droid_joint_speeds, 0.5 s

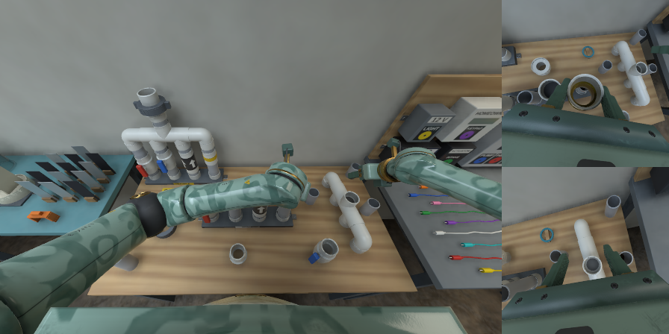R joints 44 67 -61 100 66 -58 55, 505 -400 943, 51 2 -86, 0 -100 -2, 66. L joints 52 1 -76 102 52 -110 97, 423 -112 1006, 55 -24 -80, -38 -92 1, 56. Torso joints 424. Base. Head 0 50. Camera 116 -1 1457, 64 0 -77, 0 -100 0

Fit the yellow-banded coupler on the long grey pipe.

[0.00, 0.00, 0.00, 0.00, 0.00, 0.00, 0.00, 0.40, -0.05, 0.00, -0.22, -0.32, -0.53, 0.74, -0.28, 0.62, 0.000, 0.000, 0.000, 0.000, 0.00, 0.00]
